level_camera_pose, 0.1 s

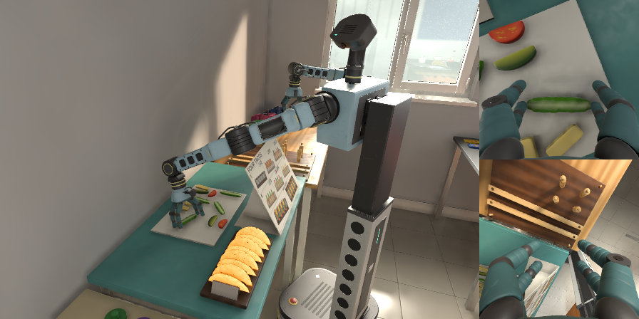R 288 482 1676, 0 100 0, 100 0 8, 53, tips 19 -35 131, 19 35 131, -19 35 131, -19 -35 131. L -196 756 1075, 25 94 -23, -67 0 -74, 97, tips 19 57 132, 19 -56 132, -19 -60 131, -19 59 131. Base. Camera 1629, 0 42 91, 100 -1 0
R572620669500600500600500508053t500500500i500500500m500500500r500500500 L451689519525594477433500426097t500500500i500500500m500500500r500500500 B500500500

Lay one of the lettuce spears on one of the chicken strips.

R572620669500600500600500508054 L452677517526594476431501427097m500503501r500496501
